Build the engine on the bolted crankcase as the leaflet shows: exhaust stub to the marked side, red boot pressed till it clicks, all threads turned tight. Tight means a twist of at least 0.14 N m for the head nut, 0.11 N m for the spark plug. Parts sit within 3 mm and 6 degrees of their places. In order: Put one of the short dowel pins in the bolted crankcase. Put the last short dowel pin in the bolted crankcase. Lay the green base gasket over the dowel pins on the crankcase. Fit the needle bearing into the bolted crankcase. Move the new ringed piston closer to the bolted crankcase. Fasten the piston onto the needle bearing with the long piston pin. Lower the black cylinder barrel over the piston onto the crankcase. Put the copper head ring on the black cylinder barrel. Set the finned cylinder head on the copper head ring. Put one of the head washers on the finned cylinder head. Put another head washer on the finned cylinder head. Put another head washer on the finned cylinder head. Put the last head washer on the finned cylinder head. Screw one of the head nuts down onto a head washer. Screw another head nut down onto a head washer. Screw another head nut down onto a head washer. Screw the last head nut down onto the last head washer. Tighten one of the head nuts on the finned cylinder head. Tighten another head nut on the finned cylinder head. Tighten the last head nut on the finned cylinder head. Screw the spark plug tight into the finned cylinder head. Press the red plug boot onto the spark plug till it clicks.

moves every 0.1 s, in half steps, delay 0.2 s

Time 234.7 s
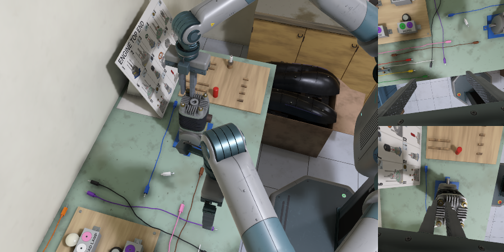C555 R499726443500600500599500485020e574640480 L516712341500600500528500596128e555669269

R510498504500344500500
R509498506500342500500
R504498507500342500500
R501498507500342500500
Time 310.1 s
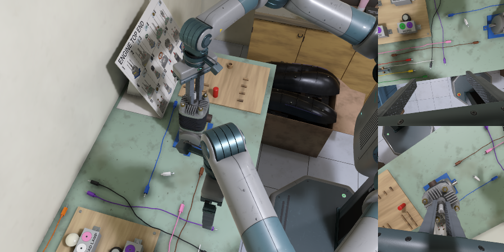C555 R504726435500600500407500463020e569659492 L516712341500600500528500596128e555669269

R504498501500650500500
R504498501500650500500
R504498501500650500500e504472479
R504498501500652500500
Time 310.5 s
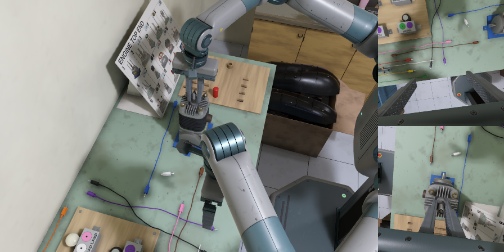C555 R504726435500600500411500546020e570654491 L516712341500600500528500596128e555669269

R504498501500654500500
R504498501500656500500
R503498503500658500500e507468473
R504498501500658500500
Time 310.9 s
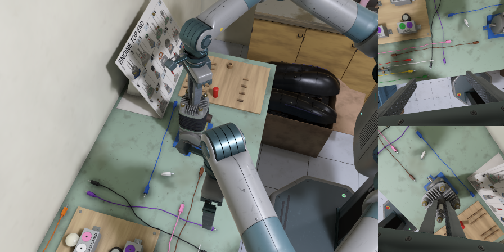C555 R504726435500600500478500598020e571649488 L516712341500600500528500596128e555669269

R504498501500658500500
R504498501500658500500
R504498501500658500500e507468465
R504498501500658500500
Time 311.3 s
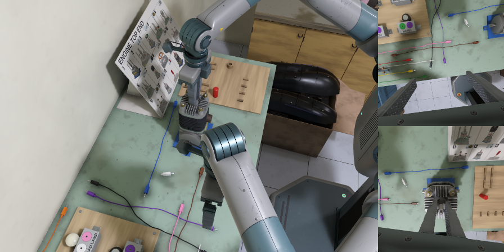C555 R504726435500600500563500578020e573643484 L516712341500600500528500596128e555669269

R504498501500656500500
R504498501500656500500
R504498501500656500500e510466450
R503498503500622500500
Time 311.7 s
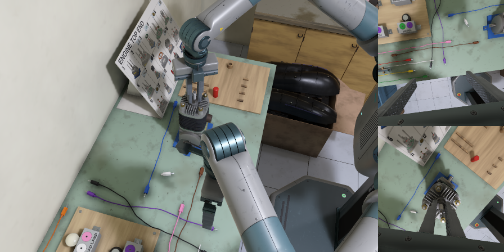C555 R504726435500600500600500499020e575637478 L516712341500600500528500596128e555669269

R503498503500574500500
hold
hold
hold
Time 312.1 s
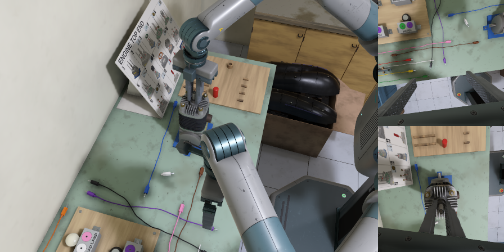C555 R504726435500600500586500449020e577633474 L516712341500600500528500596128e555668269

hold
R504498501500466500510
R504498501500430500500e485534533
R504498501500390500500
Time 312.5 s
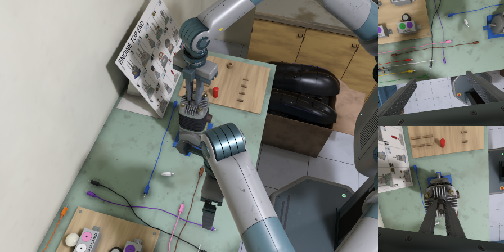C555 R504726435500600500587500450030e577633474 L516712341500600500528500596128e555668269

R503498503500366500500
R501498501500352500500
R501498501499346501500
R503498500499344501500
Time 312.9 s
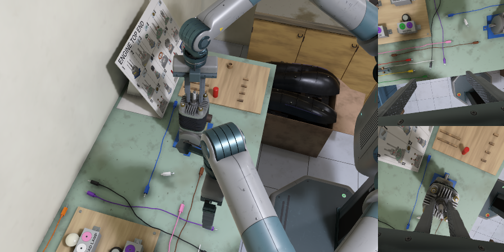C555 R505726435501600500599499517030e574639481 L516712341500600500528500596128e555668269

R503498503499342501500
R504498501500342500500
R503498503500342500500
R501498501500344500500
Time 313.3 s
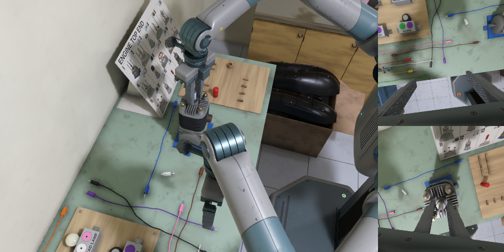C555 R505726435500600500548500588030e572646487 L516712341500600500528500596128e555668269

R501500501500344500500
R503500500500346500500e489534509
R503498503500348500500
R504498501500348500500
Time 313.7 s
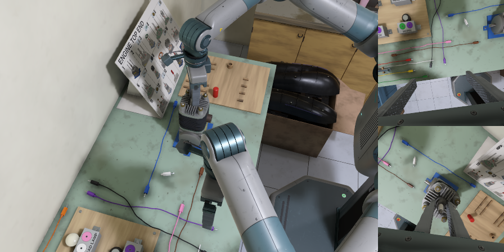C555 R504726435500600500462500593030e570652490 L516712341500600500528500596128e555668269

R504498501500350500500
R503498500500350500500
R503498500500350500500e492530503
R503498500500352500500e496518501
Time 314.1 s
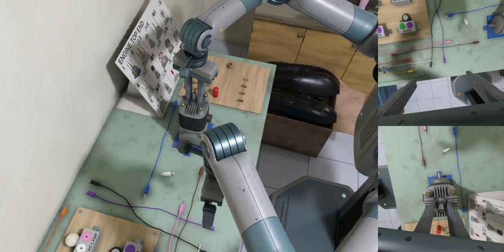C555 R504726435500600500405500532030e569657492 L516712341500600500528500596128e555668269

R503498503500356500500
R503498503500358500500
R503498503500358500500e492524500
R503500503500354500500
